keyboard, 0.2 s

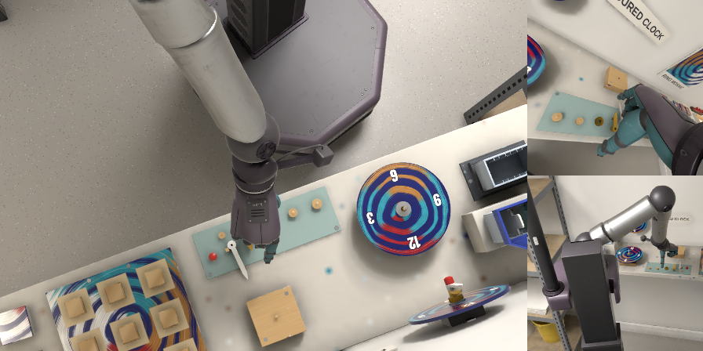R 12 1250 75, 0 100 0, 5 0 -100, 71, tips 15 -12 123, 15 104 124, 6 43 74, -10 40 66, -22 39 59. Base. Camera 1320, 1 99 13, 100 -1 0

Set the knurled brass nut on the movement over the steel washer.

> d1 f6 x18 thumb 0 15 0 index 0 -11 1
